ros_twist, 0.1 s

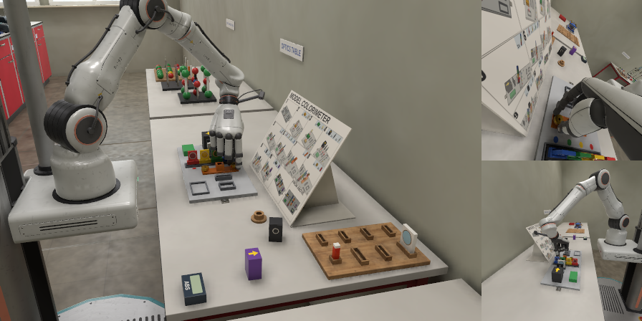R 506 210 41, -1 0 -100, -26 -96 0, 0, tips 6 51 178, 35 81 178, 9 64 99, -14 58 89, -30 58 80. Base. Camera 245 -1022 592, 21 89 -40, 97 -23 -1

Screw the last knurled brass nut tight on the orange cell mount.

twist: {linear: {x: 0.000, y: 0.000, z: 0.000}, angular: {x: 0.00, y: 0.00, z: 0.00}}
gripper: {position: 0.000}
thumb: {thumb_x: 0.022, thumb_y: -0.008, thumb_z: -0.006}
index: {index_x: -0.020, index_y: 0.009, index_z: -0.005}
middle: {middle_x: 0.000, middle_y: 0.000, middle_z: 0.000}
ring: {ring_x: 0.000, ring_y: 0.000, ring_z: 0.000}
little: {little_x: 0.000, little_y: 0.000, little_z: 0.000}
cmd_vel: {linear: {x: 0.000, y: 0.000}, angular: {z: 0.00}}
